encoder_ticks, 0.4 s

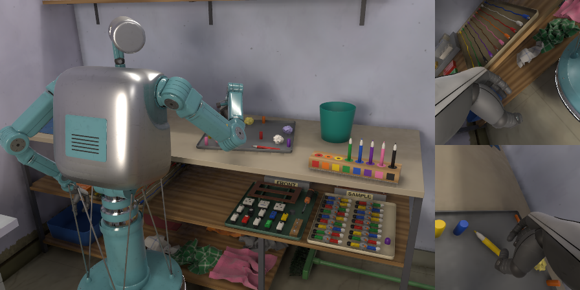R joints 46 29 -16 99 49 -85 -21, 587 -232 798, 5 -5 -100, 73 69 0, 11, tips 18 29 106, 17 65 108, 7 44 74. L joints -44 24 -2 104 5 -23 20, 111 323 479, -26 0 -97, -97 0 26, 46, tips 15 -16 124, 21 -77 125, 4 -77 125. Torso joints 185. Base. Camera -1123 -945 1456, 84 38 -38, 40 -92 -4
2572,2374,1871,3180,2601,1077,1810,11,18,29,106,17,65,108,7,44,74,1543,2326,2024,3231,2106,1792,2272,46,15,-16,124,21,-77,125,4,-77,125,185,0,0,2048

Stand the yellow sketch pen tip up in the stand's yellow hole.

2547,2373,1867,3168,2597,1108,1790,11,18,28,106,17,65,108,7,43,73,1543,2326,2024,3231,2106,1792,2272,46,15,-16,124,21,-78,125,4,-77,125,185,0,0,2048
